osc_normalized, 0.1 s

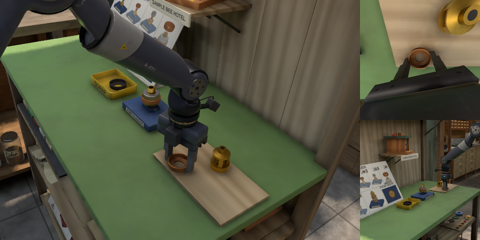R 553 -162 884, 0 0 -100, 3 -100 0, 55. Base. Camera 63 -524 1436, 65 49 -58, 64 -77 7

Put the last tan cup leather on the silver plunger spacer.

[0.018, 0.022, 0.078, 0.000, 0.000, 0.000, 0.18, 0.000, 0.000, 0.000]
